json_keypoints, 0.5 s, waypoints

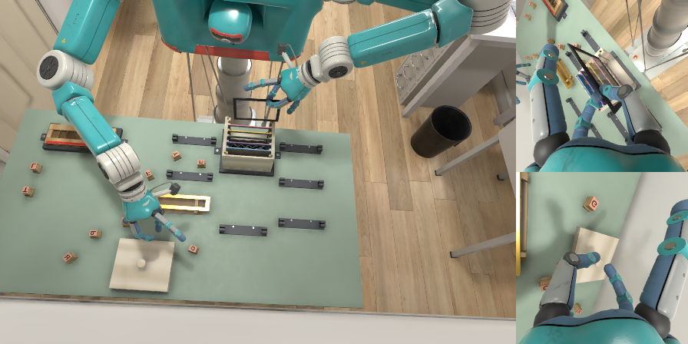R 641 -154 128, 50 26 -83, 82 -44 36, 13, tips 0 -13 123, 96 0 109, 0 13 123, -96 0 109. L 293 113 240, 1 -58 -81, -100 -1 0, 0, tips 0 4 122, 76 0 122, 0 -5 122, -76 0 122. Base. Camera 804 46 957, -39 6 -92, -5 100 8
{"right": {"points": [580.5, -185.1, 227.4, 627.3, -146.9, 122.5, 654.3, -161.4, 134.4], "thumb": [0.0, -12.9, 122.6], "index": [95.9, 0.0, 108.5], "middle": [0.0, 13.3, 122.9], "ring": [-96.1, 0.0, 108.6]}, "left": {"points": [291.9, 182.8, 337.5, 282.7, 112.8, 239.9, 302.7, 113.0, 239.9], "thumb": [0.0, 4.3, 122.0], "index": [75.9, 0.0, 121.8], "middle": [0.0, -5.2, 122.1], "ring": [-75.9, 0.0, 121.9]}, "base": [0.0, 0.0, 0.000]}

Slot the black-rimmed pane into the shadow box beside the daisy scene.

{"right": {"points": [641.7, -215.6, 182.7, 694.2, -183.9, 78.2, 719.9, -199.6, 91.6], "thumb": [0.0, -12.2, 121.9], "index": [95.6, 0.0, 108.5], "middle": [0.0, 13.4, 122.9], "ring": [-96.6, 0.0, 108.0]}, "left": {"points": [288.5, 170.7, 320.6, 279.6, 100.3, 223.3, 299.6, 100.6, 223.3], "thumb": [0.0, -14.7, 107.7], "index": [75.5, 0.0, 122.0], "middle": [0.0, 21.8, 99.1], "ring": [-75.5, 0.0, 122.1]}, "base": [0.2, 0.0, 0.000]}
